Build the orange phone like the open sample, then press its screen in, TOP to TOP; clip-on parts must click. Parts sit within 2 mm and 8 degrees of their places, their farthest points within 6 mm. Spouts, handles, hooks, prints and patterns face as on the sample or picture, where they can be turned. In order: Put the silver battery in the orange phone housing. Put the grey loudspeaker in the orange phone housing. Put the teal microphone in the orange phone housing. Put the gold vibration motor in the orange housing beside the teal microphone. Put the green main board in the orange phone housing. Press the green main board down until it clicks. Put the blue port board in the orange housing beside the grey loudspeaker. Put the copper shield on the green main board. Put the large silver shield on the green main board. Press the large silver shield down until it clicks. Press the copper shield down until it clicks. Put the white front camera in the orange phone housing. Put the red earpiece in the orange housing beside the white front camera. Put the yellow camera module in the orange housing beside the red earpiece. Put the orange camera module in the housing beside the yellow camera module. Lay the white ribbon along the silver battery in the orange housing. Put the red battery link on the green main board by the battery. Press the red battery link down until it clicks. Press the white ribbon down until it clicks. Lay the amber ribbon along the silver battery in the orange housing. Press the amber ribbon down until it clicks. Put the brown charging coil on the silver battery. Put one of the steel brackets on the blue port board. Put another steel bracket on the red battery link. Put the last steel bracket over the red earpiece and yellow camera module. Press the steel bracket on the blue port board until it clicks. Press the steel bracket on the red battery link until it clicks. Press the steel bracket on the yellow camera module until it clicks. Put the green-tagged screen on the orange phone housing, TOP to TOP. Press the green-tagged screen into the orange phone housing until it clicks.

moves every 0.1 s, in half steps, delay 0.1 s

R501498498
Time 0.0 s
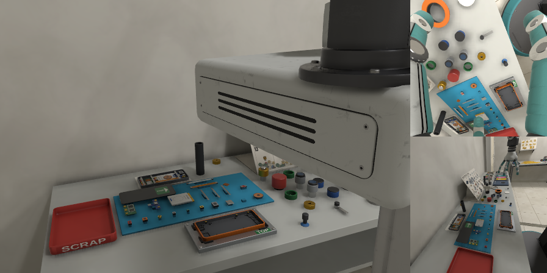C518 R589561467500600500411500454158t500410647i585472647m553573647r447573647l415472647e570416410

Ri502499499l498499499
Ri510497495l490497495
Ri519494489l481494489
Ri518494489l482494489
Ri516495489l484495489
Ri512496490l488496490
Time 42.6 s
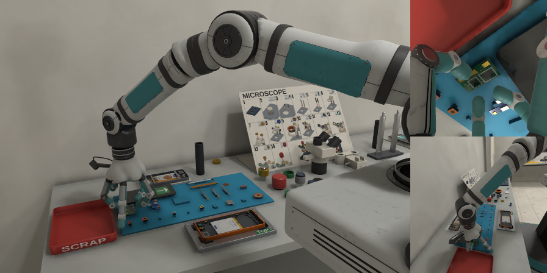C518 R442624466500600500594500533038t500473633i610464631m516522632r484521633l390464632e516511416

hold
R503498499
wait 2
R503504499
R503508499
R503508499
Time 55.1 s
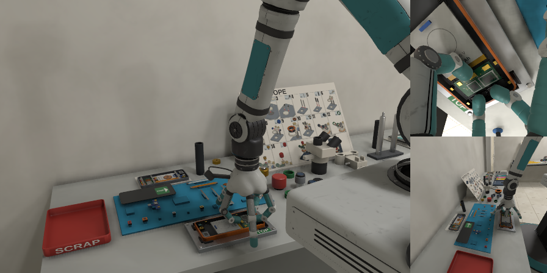C518 R521625445500600500594500534033t500474633i606466635m514520633r486520633l397466637e549470412

Rt500497499i505498495m504505499r497504499
Ri504499497r497503500l495498496
Rl496499497
Ri504499497
Ri502499498
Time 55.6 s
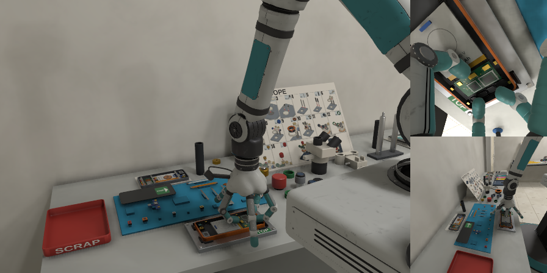C518 R521625445500600500594500534043t500471632i611464631m518524632r483524632l388464630e549469412

Rm501501501
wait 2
R503492499500500500500t500496502m503504503r497505503
R504482500501500498500t500493506m506508507r494509507
R510464502504500491500t500490509m506509510r494509510
R519452505506500483500t500489511m506508511r494508511
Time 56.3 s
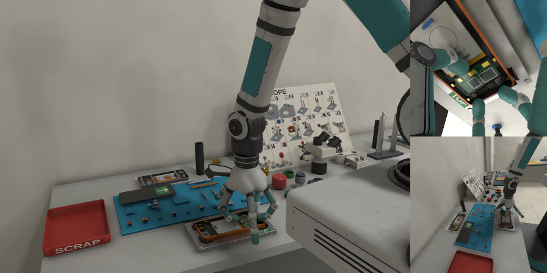C518 R522622445502600501594498534055t500466636i612464630m522530637r479529637l387464629e550468411

R534462513508502479500t500490508m504506508r495506508
R545484517507502481500t500494505
R537500514504500489500
R525506507
R512508502501500498500t500499500
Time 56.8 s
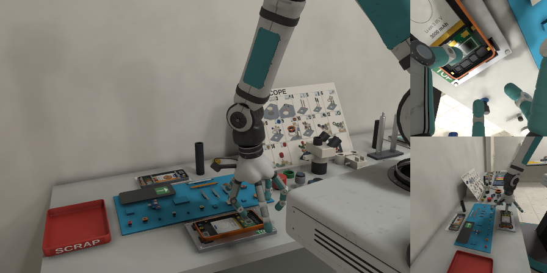C518 R530617448515599506593484533075t500455646i612464630m527537646r473537646l387464629e552465407

R504508500
R503508499
R502506501
R502504501
R503506499
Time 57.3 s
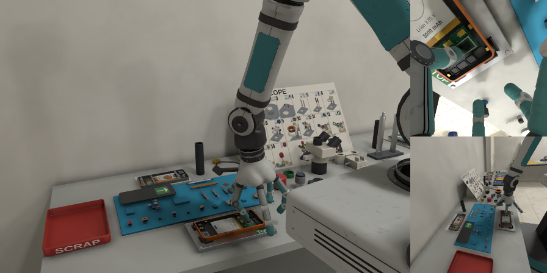C518 R531619449516599506593483533076t500454646i612464630m527537646r473537647l387464629e551467409

R503506499
R503508499
R503510499
R503514499t500499501
R504516500
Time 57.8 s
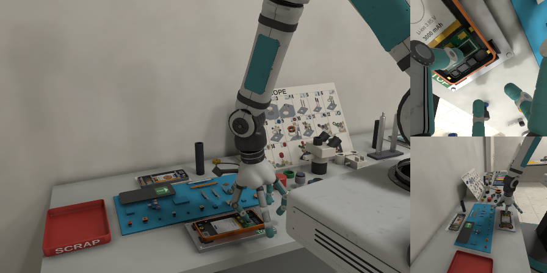C518 R531620448514599506593484533074t500457645i612464630m527537646r473537647l387464629e551467410

R506518500t500496502
R506522500t500495503
R506524500
R508524501t500493504
R508522501t500491504
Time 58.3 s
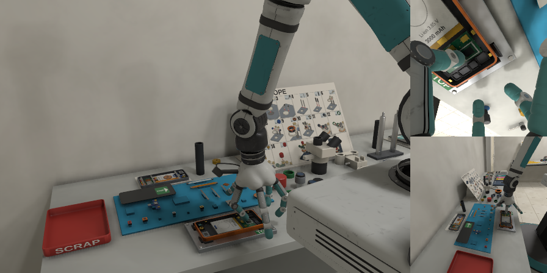C518 R530621448512599505593487533073t500459644i612464630m527537646r473537647l387464629e551467411

R508512501t500490505
R508500501t500490505
R506490500t500490504
R504484500t500491502
R503486499
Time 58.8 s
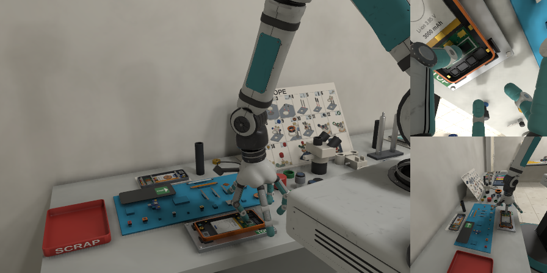C518 R531619449514599505593485533078t500450649i612464630m527537646r473537647l387464629e552467410

Rt500503498
Rt500506498
Rt500506498
Rt500504499m499499500r501499500
R496496500t500506497m497496497r503496497
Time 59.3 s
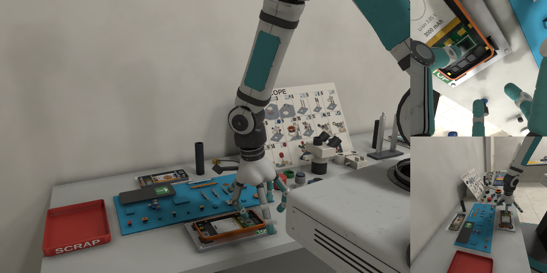C518 R531618449516599506593483533076t500453647i612464630m527537646r473537647l387464629e552466409

R485494505500496500500t500508493m495493493r505493493
R470494510497484501500t500510490m494491489r506491489
R458496514497474503500t500510489m494491489r507491489
R449498517497468503500t500511492m494492492r506492492
R443498519496464500500t500509495m494492496r506492496
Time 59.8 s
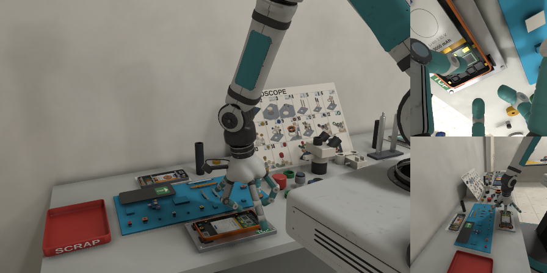C518 R523617451514599506588484545049t500467635i612464630m519526635r481526635l387464629e550467409

R441498520495462502500m494492499r506492499
R442498518497462503500t500503500r503496500
R442498518497462503500t500502500m497496500r503496500
R442498518497462503500t500503501m497496500r503496500
R441498520495462502500t500504500
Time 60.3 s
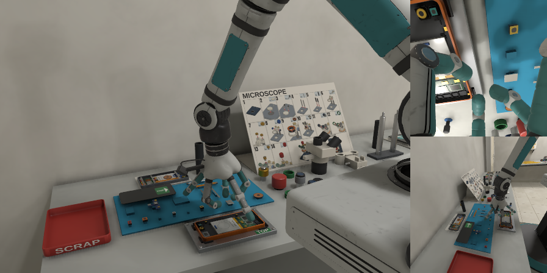C518 R507617457511599507566488574030t500475633i612464630m513517633r487518633l387464629e544472410

R443498521495462502500t500505500
R443498521496462505500t500502499m499499499r501499499
R442498518496462505500t500506496i499501501m496495496r504495496l502500502
R442498518497462503500t500502500i501500499m499500500r501500500l500500499
R441498520497462503500t500503499i500500499m498498499r502498499l501500500
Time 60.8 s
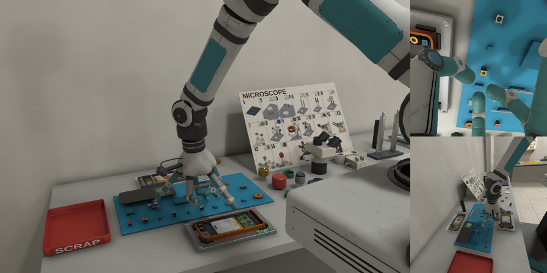C518 R490617462506600506536493593018t500481631i611464631m509513631r490513631l388464630e537478413

R441498520497462503500t500499502i502499498m502502502r498502502l499500499
R441498520497462503500t500500501i503499497
R442498518495462502500i503499497
R441500520495462502500i503499497
R443502521497462503500
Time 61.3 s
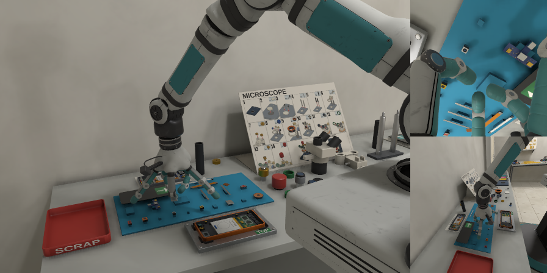C518 R473617468503600503500497600020t500482632i611464631m511514632r489515633l387464629e531486415

R443506519497462503500
R451512516497464503500
R461520513497470503500
R478520507499482504500
R493516502
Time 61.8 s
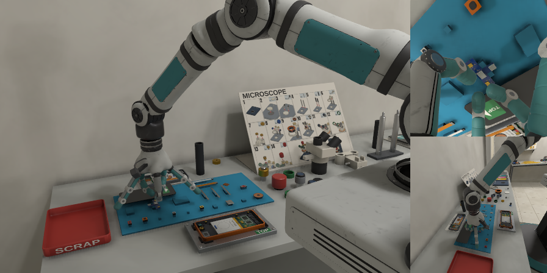C518 R459622472500600500468500595020t500482632i611464630m511514633r489515633l387464629e524500419

R502510501
R502506501500500500500
R503502499
hold
R503498499
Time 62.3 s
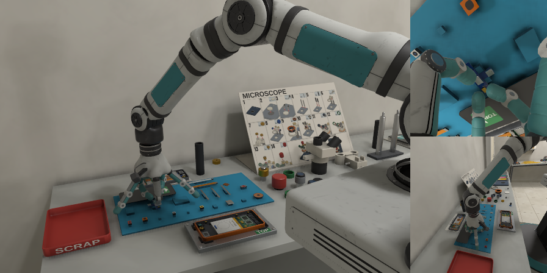C518 R459624472500600500468500595020t500482632i611464630m511514633r489515633l387464629e523501420

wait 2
R502504501
R502508501500498500500
R502508501
R503506499
hold
